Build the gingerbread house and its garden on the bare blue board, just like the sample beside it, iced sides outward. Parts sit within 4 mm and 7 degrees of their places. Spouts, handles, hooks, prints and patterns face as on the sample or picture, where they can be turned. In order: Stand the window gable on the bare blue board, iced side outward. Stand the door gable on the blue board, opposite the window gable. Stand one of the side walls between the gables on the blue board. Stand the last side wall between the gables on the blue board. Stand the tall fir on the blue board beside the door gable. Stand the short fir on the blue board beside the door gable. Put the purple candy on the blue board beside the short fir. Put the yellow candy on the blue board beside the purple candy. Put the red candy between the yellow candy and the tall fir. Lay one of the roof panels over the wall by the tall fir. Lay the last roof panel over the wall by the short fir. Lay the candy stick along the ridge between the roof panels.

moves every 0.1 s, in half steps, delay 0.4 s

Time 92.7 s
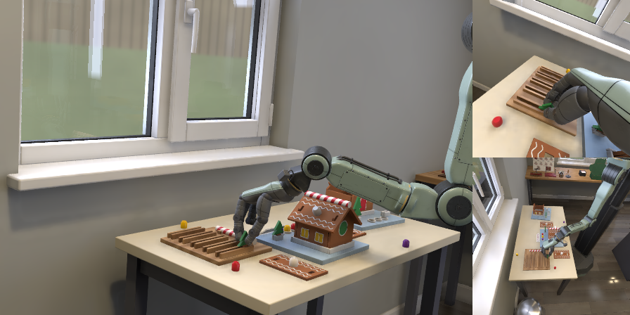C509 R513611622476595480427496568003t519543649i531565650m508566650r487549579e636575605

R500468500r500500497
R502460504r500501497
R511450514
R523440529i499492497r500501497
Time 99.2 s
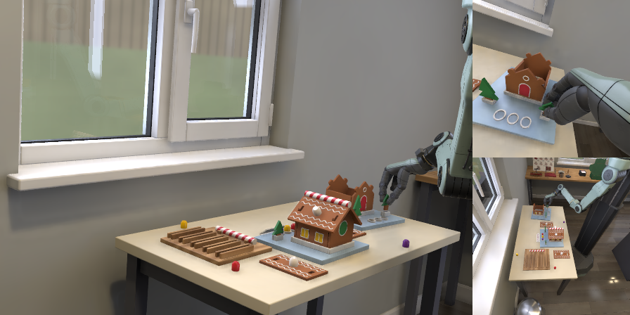C509 R634605743470595490446492584001t519544648i531563650m508566649r487552568e652566644

R500510500
R500508500
R500508500
R500506500
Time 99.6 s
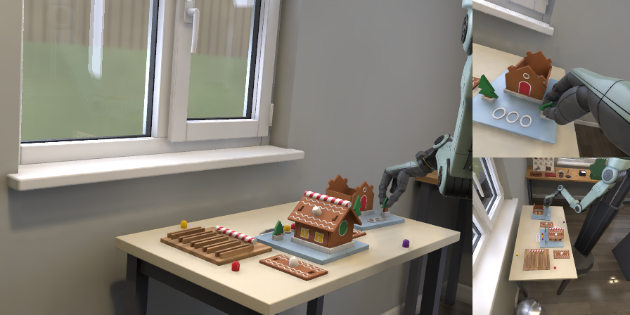C509 R634608743470595489446492584001t519544648i531563650m508566649r487552568e652567643

hold
hold
Rt502511497i498494497m500495498
Rt501504499i499498499m500498499
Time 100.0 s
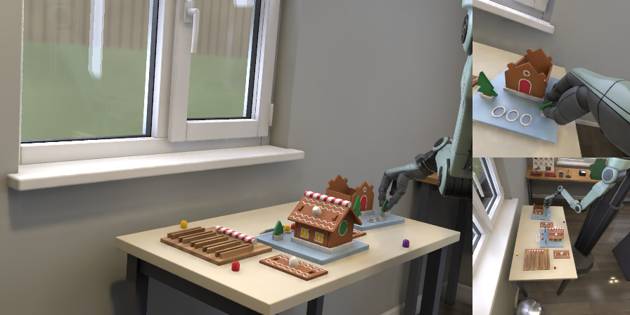C509 R634610743470595489446492584001t519544648i531563650m508566649r487552568e652567643

Rt500499500i500501500m500501500
hold
Ri500501500m500501500
Rt500499500i500501500m500501500
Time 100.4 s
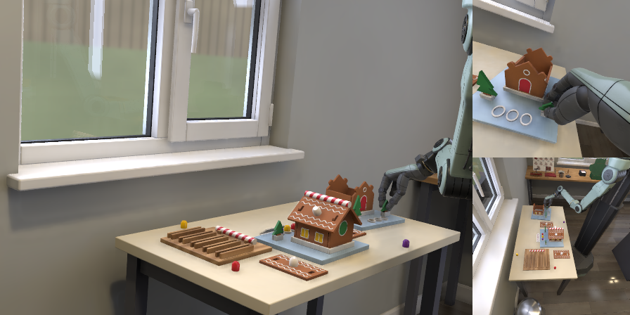C509 R634610743470595489446492584002t519544648i531564650m508566650r487552568e652567643

Rt500497500i500503500m500503500
Rt500494500i500507500m500506500r500499503
Rt501495500i500508500r500497507
Rt501498500r500497508
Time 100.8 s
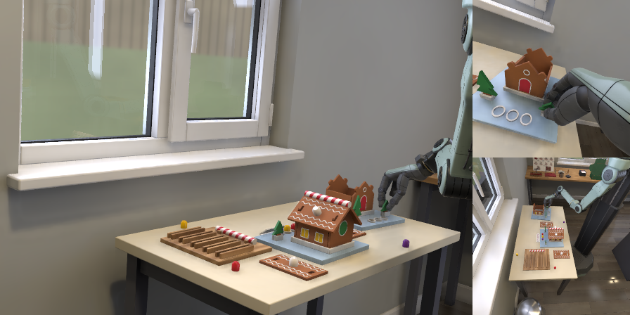C509 R634610743470595489446492584006t518542649i531566650m508568650r487552568e652567643

R502498499t501501500r500499507
R502488499r500500505
R504478500
R505468502r500500502
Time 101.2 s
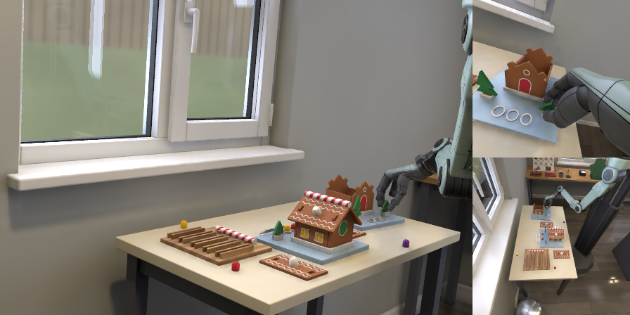C509 R634610743470595489446492584018t519537649i531573650m508574650r487549574e652567643

R505464502
R504472500
R503486501
hold
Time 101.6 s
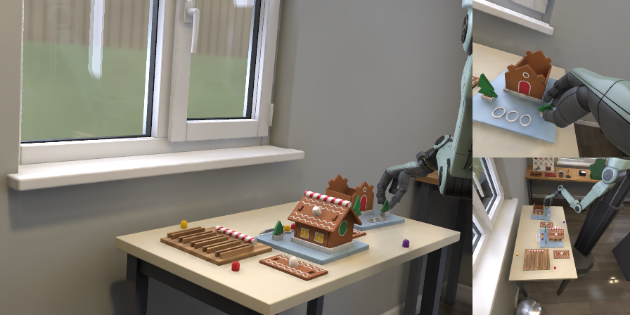C509 R635605744470595490446492584017t519538649i531574650m508574650r487549579e653566644

R500498500
hold
hold
hold
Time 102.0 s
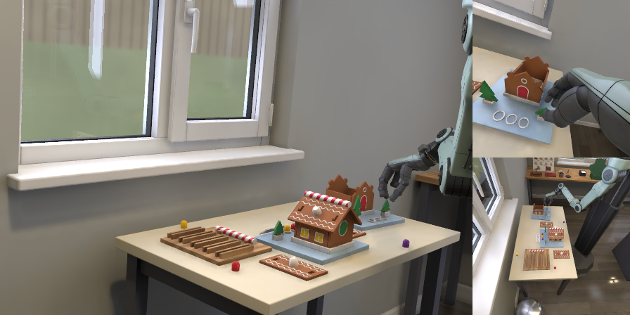C509 R635602744470595490446492584017t519538649i531574650m508574650r487549580e653566645

Rt500495502i500507502m500496497
Rt500479503i498524503m499484483
Rt500465502i495537502m499479462
Rt500460498i491539497m500486453
Rt500469496i492526495m501497463
Ri494513496m501500481
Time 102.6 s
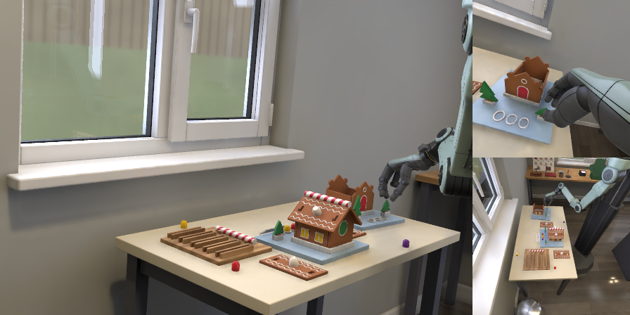C509 R635601744470595489446492584021t519535650i531579652m508571647r487549580e653566645

Rm501500492
hold
Rt500505501i499499500
R500498491t500509501i499495501
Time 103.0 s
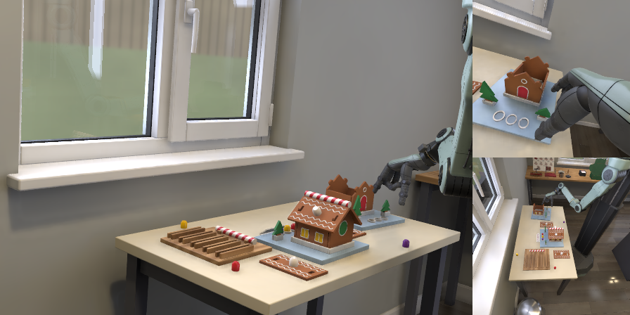C509 R635601744470595489446492584078t519491649i522622650m507553595r487549580e653566645

R498496483502500499500t500511501i500492502
R499496474t500510500i500491501
R497494466503498496500t500510500i500490501
R496490455505496493500t500510500i500490500
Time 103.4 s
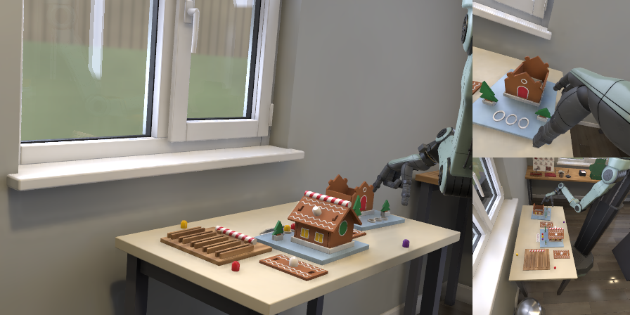C509 R635601743470595490446492584079t520491648i520624649m508553590r487549580e653566644

R493490444507494492500t500511500i500490500
R490488438510490489500t500511500i500490500
R492486437513488485500t500510500i500490500
R492486437515488484500t500509500i500490500
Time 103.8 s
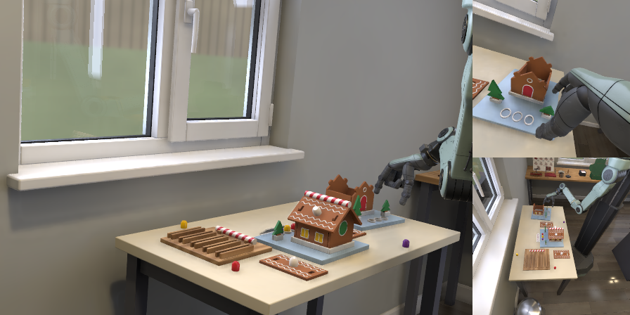C509 R635600737472596492445491583059t520504649i519612650m508553590r487549580e651569637

R490488438515488484500t500509500i500489500
R490488438512486483500t500509500i500489500
R492488437512486483500t500509500i501489500
R492488437515488484500t500503500i500494500
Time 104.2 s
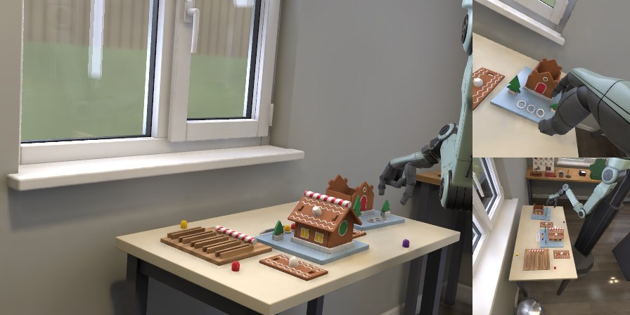C509 R634598726480598498439490579041t520516649i520600650m508553590r487549580e648572627

R492490437515488484500t500503500i500495500
R492490437513488485500t500500499i500497499
R495492438512488483500t500506498i501492498m500500498r500500499
R494494436514488482500t500502500i500499500m500500499r500499500
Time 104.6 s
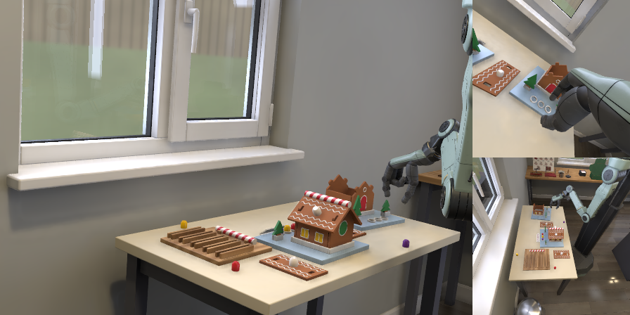C509 R633595711494599509430489571021t519528649i520585650m508553590r487549580e644575608

R492496437515488484500t500503500i500497500r500500499
R492498437513488485500t501507499i501493499m500500497r500500497
R494502436512488483500t500500501i500501500m499500501r500500501
R494508436514488482500
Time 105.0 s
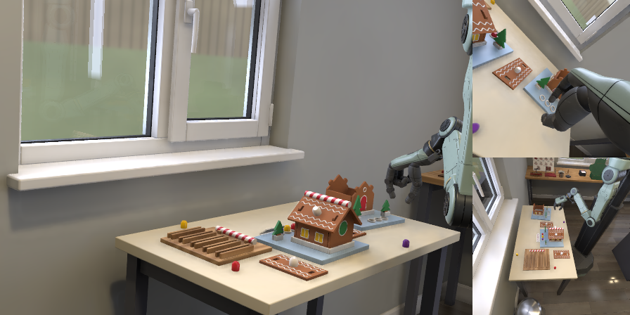C509 R632593699504598519424491564017t520530648i520580649m508553590r487549579e641575596

R493514439515488484500t499496501r500500502
R493522444512490488500
R494526450510492489500
R496530460506494490500
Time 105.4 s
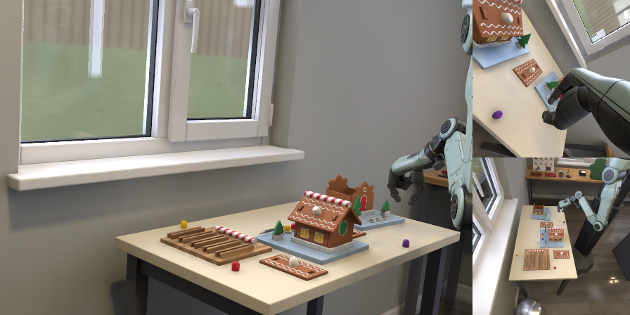C509 R630592684515594532417495555011t520534648i521577649m508553588r487548579e638569571

R499532470504496494500
R499530480503498496500
R499526489
R500522496
